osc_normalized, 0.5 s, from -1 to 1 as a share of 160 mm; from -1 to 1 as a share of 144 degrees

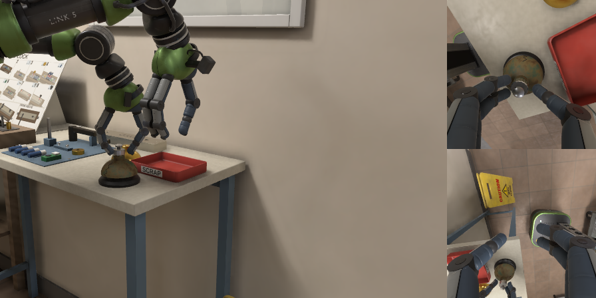R 457 -364 1054, -7 -1 -100, -98 -16 7, 45, tips 0 -31 146, 12 30 146, -12 30 146. L 502 -117 962, -10 4 -99, 93 -36 -10, 32, tips 0 25 145, 12 -24 146, -12 -24 146. Base. Camera 12 -927 1196, 70 68 -24, 70 -71 4

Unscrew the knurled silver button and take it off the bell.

[0.000, 0.000, 0.000, 0.000, 0.000, 0.000, 0.28, 0.000, 0.000, 0.000, 0.000, 0.000, 0.000, 0.000, 0.000, 0.000, 0.001, -0.003, 0.002, -0.001, -0.002, 0.002, 0.63, 0.000, -0.030, 0.000, 0.000, 0.024, 0.000, 0.000, 0.026, 0.000, 0.000, 0.000, 0.000]
